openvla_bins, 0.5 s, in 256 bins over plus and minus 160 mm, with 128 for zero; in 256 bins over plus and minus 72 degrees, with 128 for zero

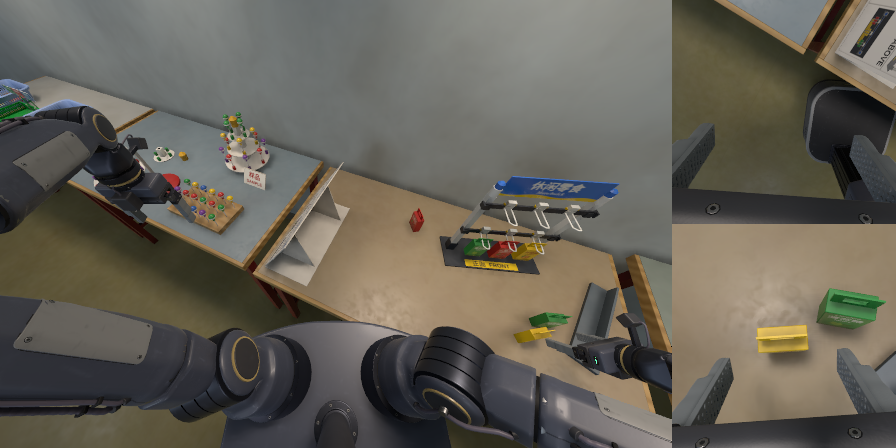R 632 318 612, -7 18 98, 99 -13 9, 84. L -410 -17 539, 0 58 81, 100 0 0, 110. Base. Head 0 54. Camera 830, 0 -58 -81

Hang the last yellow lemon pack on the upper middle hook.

125 139 165 127 129 129 190 128 128 128 128 128 128 255 128 128 128 128 128
